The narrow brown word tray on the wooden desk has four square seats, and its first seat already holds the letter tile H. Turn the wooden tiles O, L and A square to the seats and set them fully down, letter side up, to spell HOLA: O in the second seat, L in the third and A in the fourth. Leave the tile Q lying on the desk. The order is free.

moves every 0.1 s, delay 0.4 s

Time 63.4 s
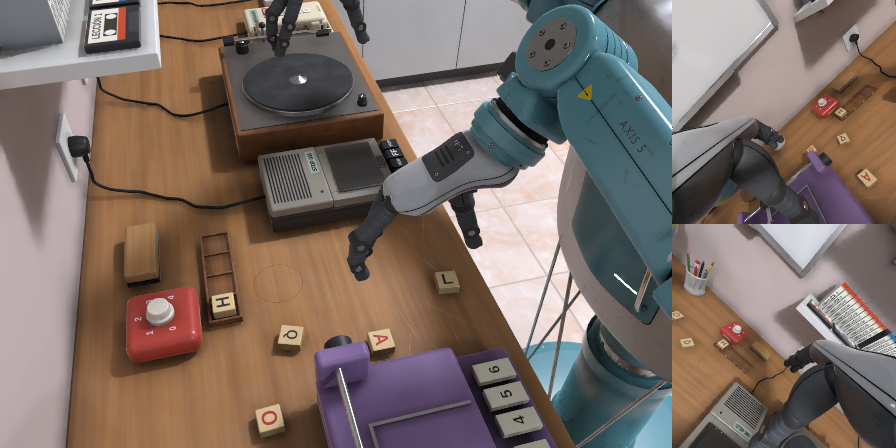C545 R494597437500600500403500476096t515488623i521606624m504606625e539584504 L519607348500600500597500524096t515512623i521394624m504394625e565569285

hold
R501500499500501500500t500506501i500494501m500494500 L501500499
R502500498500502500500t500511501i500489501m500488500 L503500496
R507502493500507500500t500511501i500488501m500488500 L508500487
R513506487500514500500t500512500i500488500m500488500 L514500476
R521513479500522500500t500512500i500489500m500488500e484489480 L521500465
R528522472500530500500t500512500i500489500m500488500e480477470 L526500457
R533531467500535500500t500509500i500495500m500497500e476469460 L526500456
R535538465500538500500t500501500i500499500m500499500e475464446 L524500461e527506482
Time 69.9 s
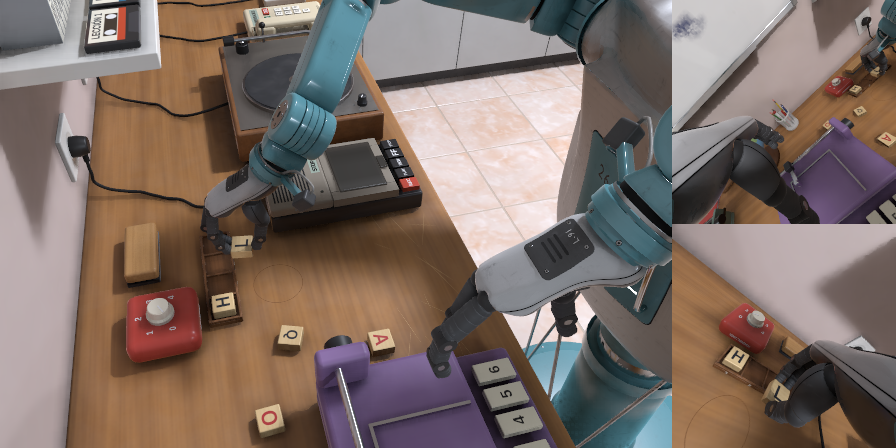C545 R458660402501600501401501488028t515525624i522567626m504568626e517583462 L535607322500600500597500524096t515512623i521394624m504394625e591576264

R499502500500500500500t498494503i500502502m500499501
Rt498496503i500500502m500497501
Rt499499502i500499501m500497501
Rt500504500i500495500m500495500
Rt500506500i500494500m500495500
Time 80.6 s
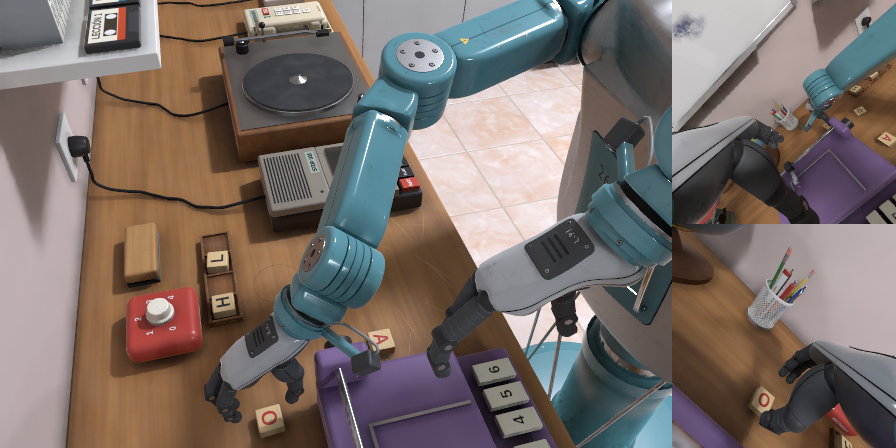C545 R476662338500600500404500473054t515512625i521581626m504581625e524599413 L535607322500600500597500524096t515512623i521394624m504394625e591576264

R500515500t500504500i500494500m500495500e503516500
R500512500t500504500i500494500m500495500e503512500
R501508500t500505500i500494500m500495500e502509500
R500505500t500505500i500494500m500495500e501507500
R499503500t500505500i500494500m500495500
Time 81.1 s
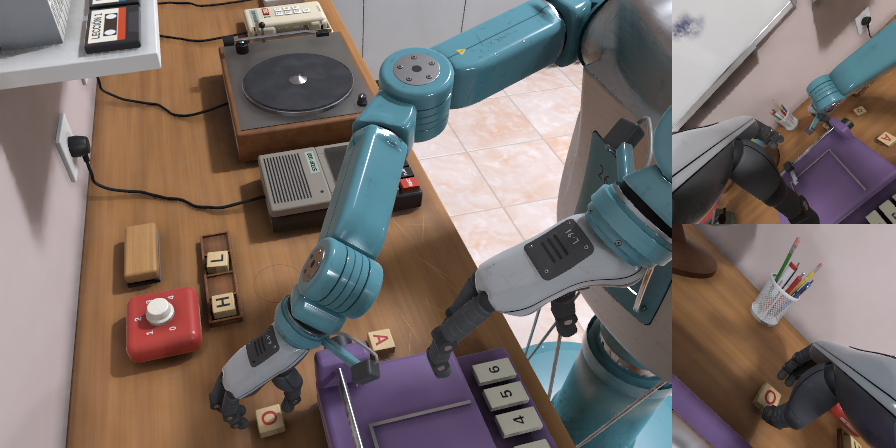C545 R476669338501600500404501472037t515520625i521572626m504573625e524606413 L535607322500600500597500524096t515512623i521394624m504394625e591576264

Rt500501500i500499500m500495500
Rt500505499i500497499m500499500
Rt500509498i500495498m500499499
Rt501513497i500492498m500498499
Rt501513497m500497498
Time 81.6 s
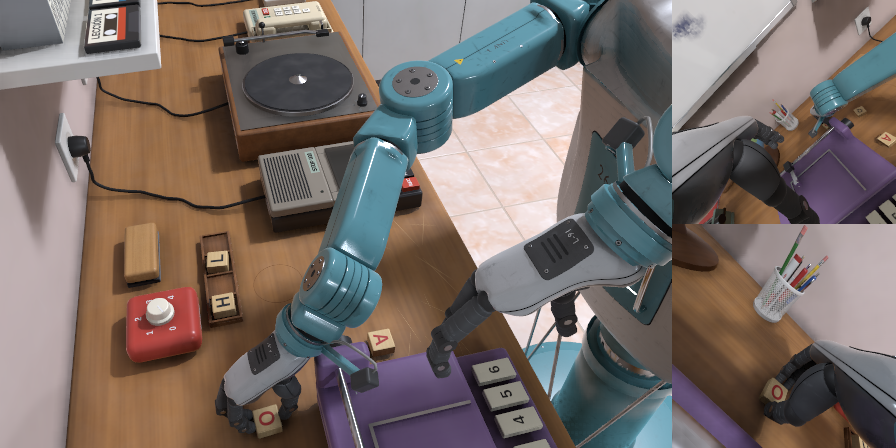C545 R476671338500600500404500472030t515523625i521567626m504567626e525609412 L535607322500600500597500524096t515512623i521394624m504394625e591576264

Rt501512497i499492498
R500498500
R500494500
R500487501
R500481501
R498478506
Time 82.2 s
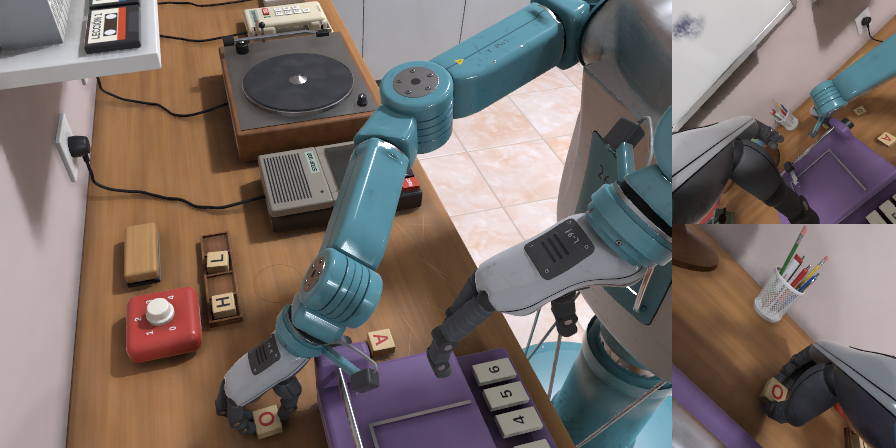C545 R476671338500600500404500472028t515525625i521567626m504568625e525608413 L535607322500600500597500524096t515512623i521394624m504394625e591576264

R495478513
R489482525500501500500
R485487536
R482493546500501500500
R480497552500501500500
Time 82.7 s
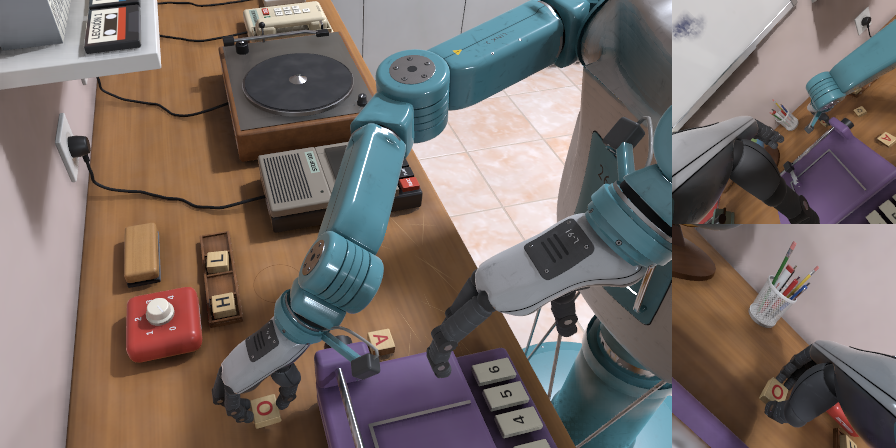C545 R476662340500600500404500472028t515525624i521567626m504568625e522603417 L535607322500600500597500524096t515512623i521394624m504394625e591576264

R478501555500502499500
R478504555
R478505554500501500500
R479506553500501500500
R482507547
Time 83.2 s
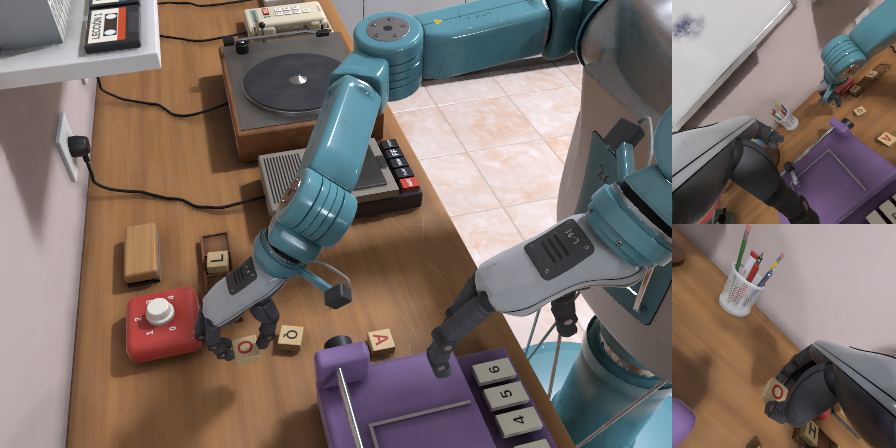C545 R467658361500600500404500474028t515525624i521567626m504568625e515601439 L535607322500600500597500524096t515512623i521394624m504394625e591576264

R485507537501502499500
R490505524
R494504513
R498503506
R499502502500500501500
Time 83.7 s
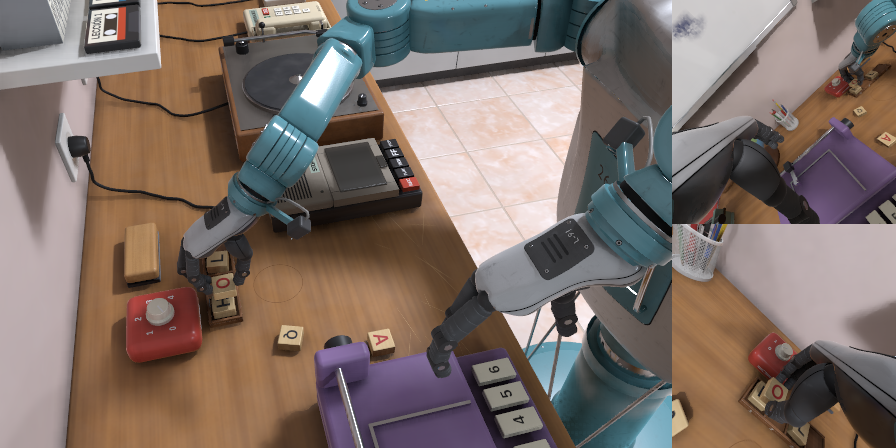C545 R457661387500600500403500476028t515525624i521567626m504568625e515601458 L535607322500600500597500524096t515512623i521394624m504394625e591576264

hold
R500501500
hold
hold
hold
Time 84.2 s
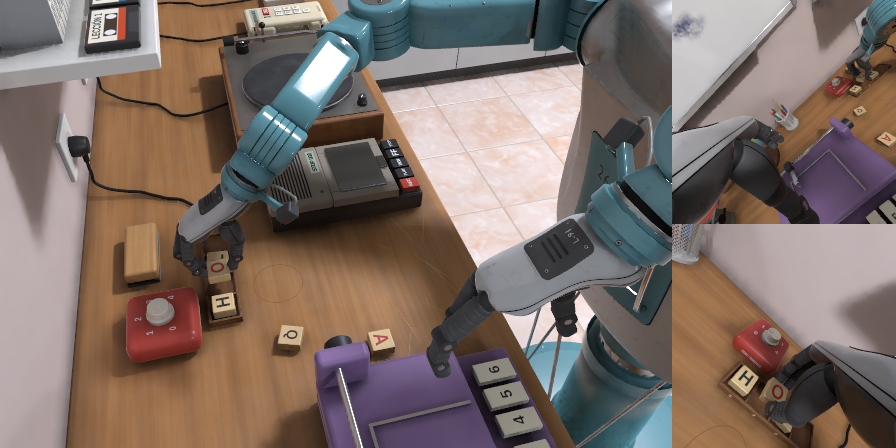C545 R454662392500600500403500477028t515525624i521567626m504568625e516602460 L535607322500600500597500524096t515512623i521394624m504394625e591576264

R500503501500499500500
R501506501
R501509502500499500500
R500511501
R499511500
R500509499
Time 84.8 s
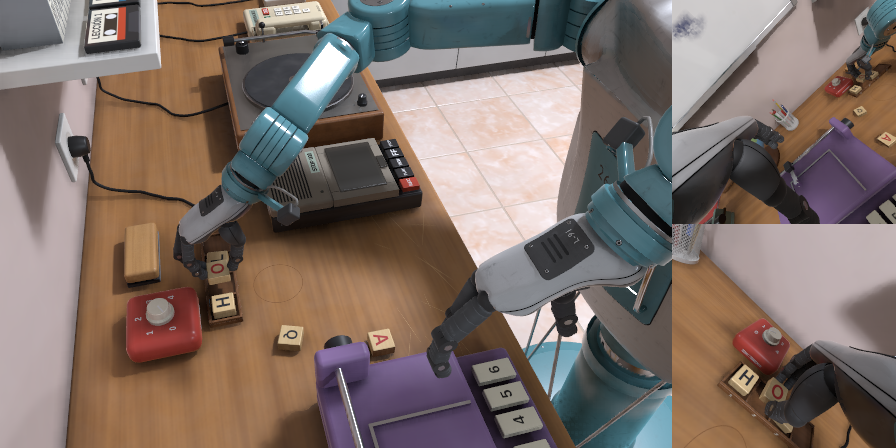C545 R454664393500600500403500476028t515525624i521567626m504568625e516603461 L535607322500600500597500524096t515512623i521394624m504394625e591576264

R500506500
R500504500
hold
hold
hold
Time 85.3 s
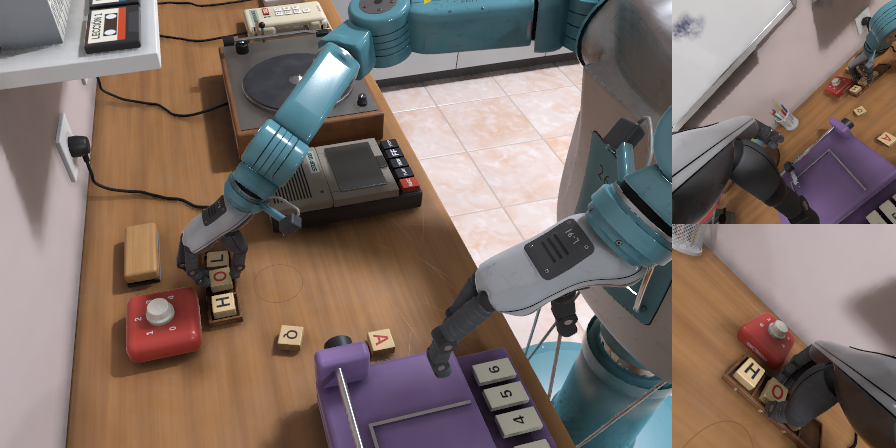C545 R455668393500600500403500475028t515525624i521566626m504568625e516605460 L535607322500600500597500524096t515512623i521394624m504394625e591576264

Rt500506499i500496499m500499500
Rt500499500i500499500m500499500
R500499499i500501500m500501500
R500498499t500499500i500502500m500502500
Rt500499500i500503500m500503500
Rt500498500i500504500m500503500
Rt500496500i500508500m500504500
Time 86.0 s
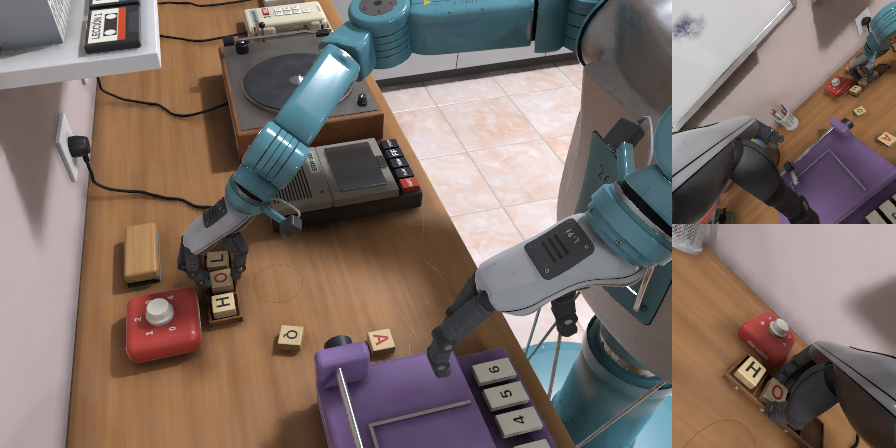C545 R454669393500600500403500476030t515523625i521567626m504568625e516605460 L535607322500600500597500524096t515512623i521394624m504394625e591576264

Rt500498500i500508500
Ri501507500
hold
hold
hold
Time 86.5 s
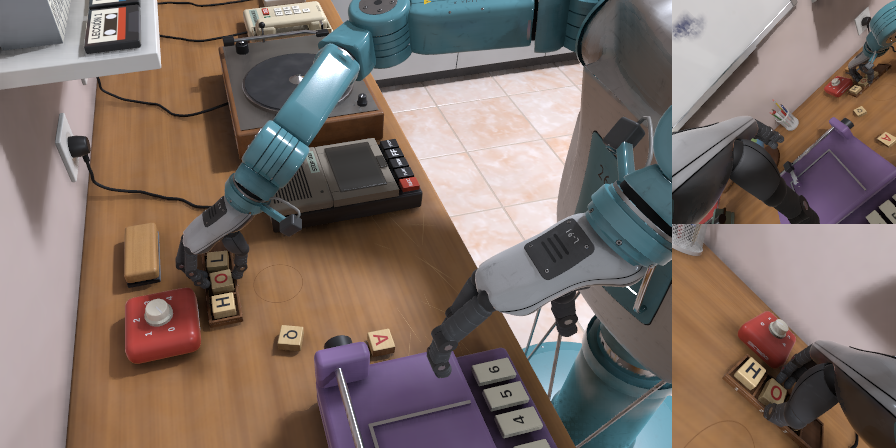C545 R455668393500600500403500475039t515519625i521573625m504573625e516605460 L535607322500600500597500524096t515512623i521394624m504394625e591576264

R500497500t500495499i500507499m500506500
R500493500t500493500i500510499m500508500
R500487500i500510499
R501484500500502500500i500507500
R504482498500507500500i500499501
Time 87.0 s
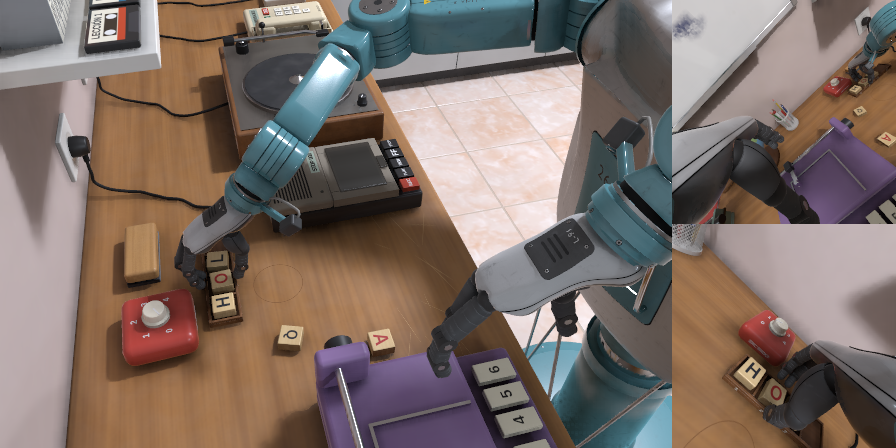C545 R455668393500600500403500476042t515519625i521577625m504575625e516605460 L535607322500600500597500524096t515512623i521394624m504394625e591576264

R509483496500513500500i500496501
R515488493500522500500i500495501
R520492491500531499500i500497500
R524497489500537499500
R526499488500540500500
